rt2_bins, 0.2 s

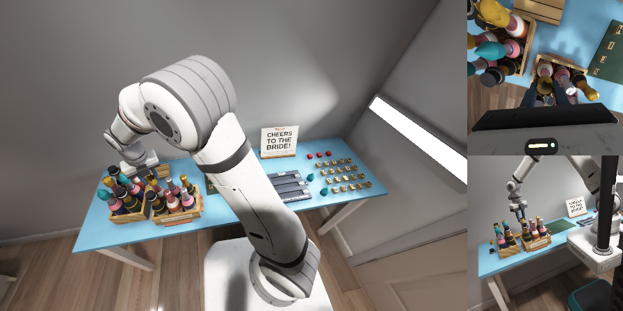R 405 404 213, 0 0 -100, 42 -91 0, 33. Base. Head -8 49. Camera 1 139 765, 65 -9 -75, -14 -99 0

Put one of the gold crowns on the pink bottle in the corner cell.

0 128 128 124 128 128 128 181 128 128 128 128 128
